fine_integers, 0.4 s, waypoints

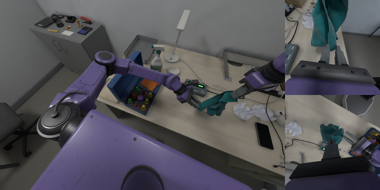R 445 -251 347, 0 0 -100, -60 80 0, 2. L 430 -167 194, -7 -89 -45, -100 8 0, 21. Base. Head 25 62. Camera 109 27 698, 43 20 -88, 42 -91 0
44482,-25125,34716,9880,-29781,9,191,42999,-16662,19357,14758,-15963,9063,2055,0,0,0,4347,10822

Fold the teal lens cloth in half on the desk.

44481,-25121,34723,9866,-29787,9,141,43016,-16683,19330,14763,-15963,9063,954,1,-2,0,4344,10821
